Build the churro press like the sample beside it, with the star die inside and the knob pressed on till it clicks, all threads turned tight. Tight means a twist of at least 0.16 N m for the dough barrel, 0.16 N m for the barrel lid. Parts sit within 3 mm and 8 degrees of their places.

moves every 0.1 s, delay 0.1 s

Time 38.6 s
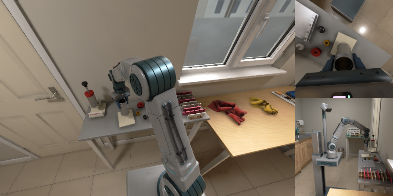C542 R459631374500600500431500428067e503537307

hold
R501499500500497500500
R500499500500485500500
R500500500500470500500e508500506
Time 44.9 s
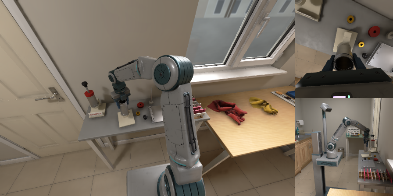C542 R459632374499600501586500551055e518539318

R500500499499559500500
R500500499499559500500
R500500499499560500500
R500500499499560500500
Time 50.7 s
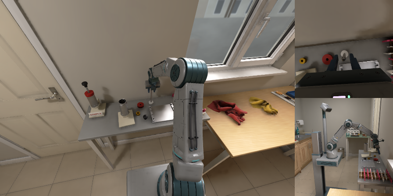C542 R509640424495594534599500514036e534545328

R500507502
hold
hold
R500499500500500500464
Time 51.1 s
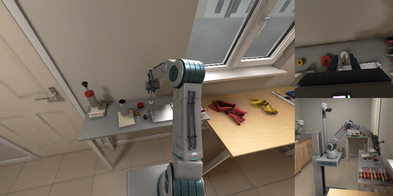C542 R509643425495594534599500514036e534547330

hold
R500500500
hold
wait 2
R500493500
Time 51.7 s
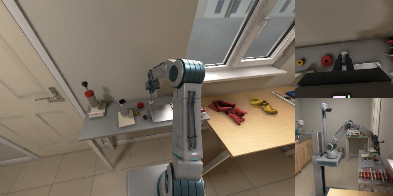C542 R509643425495594534599500514011e534547330

R499485499500499500500
R494470494501496500500
R487460487501494500500
R480453480500492500500
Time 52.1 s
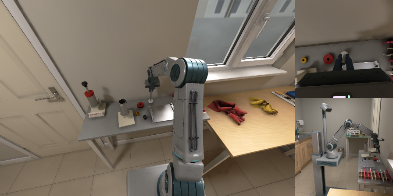C542 R507633423493594534598500518011e534542325

R474453475500491500500
R470454473500491500500
R468456471500491500500
R467458469500490500500
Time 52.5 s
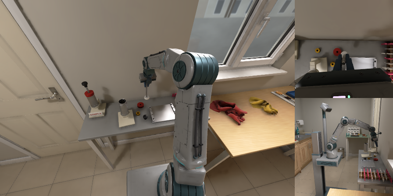C542 R495614412489594533595500530011e532535313

R468460469500490500500
R467460468500491500500
R466461468500491501500
R465463466500491501500
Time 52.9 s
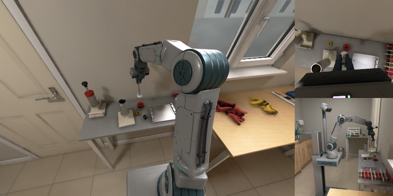C542 R483600401486594532591500541011e530531305

R465466466500491500500
R468471469500492500500
R472478474500493500500
R480487480500495500500
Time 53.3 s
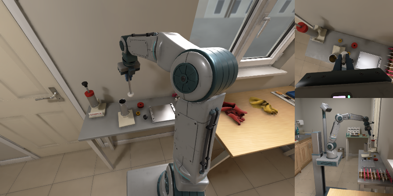C542 R470587388482594530585500552011e527528296

R485495486500496500500
R491501492
R496503497
R500502499
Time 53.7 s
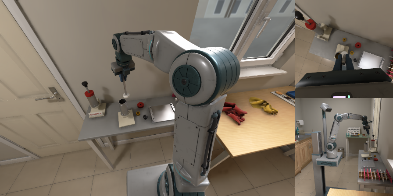C542 R464585382481594529583500556011e526527293

hold
hold
R500500500
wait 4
R497500496500499500500
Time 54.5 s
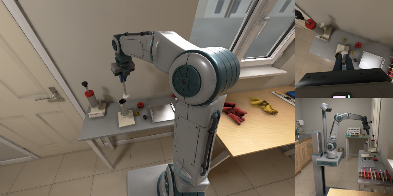C542 R464586382480594529583500556011e526527293

R493501492
R489501489
R489502488
R490502489
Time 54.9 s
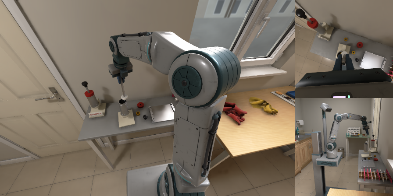C542 R461587379480594529582500557011e526527292

R492503491
R494503494
R497504497
R499505499
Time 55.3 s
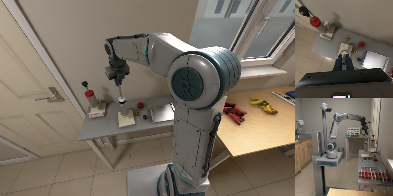C542 R458588376480594529582500557011e525526291

R500506499
R501508500
R501509500
R501512500
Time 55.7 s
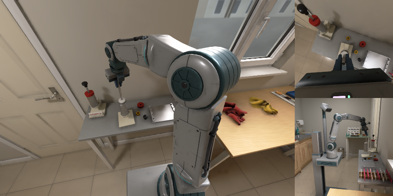C542 R458591376480594529582500557011e525526291

R500517500
R500525500e502502508
R500533500
R501536500
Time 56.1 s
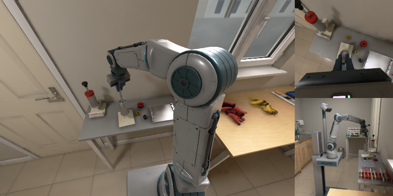C542 R458599376480594529582500557011e525527292

R500536499
R500529499
R501521500
R501514500
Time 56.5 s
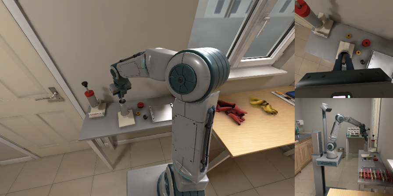C542 R458613376480594529582500557011e525528296

R500510499
R500505499
hold
hold
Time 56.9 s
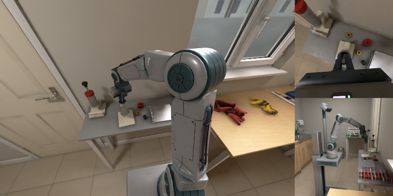C542 R458616376480594529582500557011e524529298

hold
R500501500499500500525
hold
hold
hold
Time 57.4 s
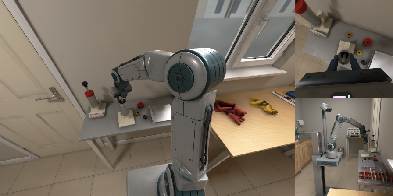C542 R458617376480594528582501557036e524529298

R501496499
R502491497
R504479494
R507467490
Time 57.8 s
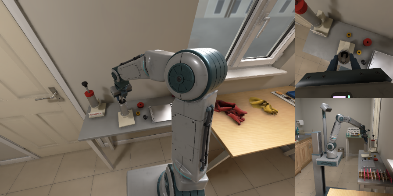C542 R458615375480594528582501557036e525528297

R511461490500500500506
R515463493499501499500
R521477503497501498507
R528495517495500497500
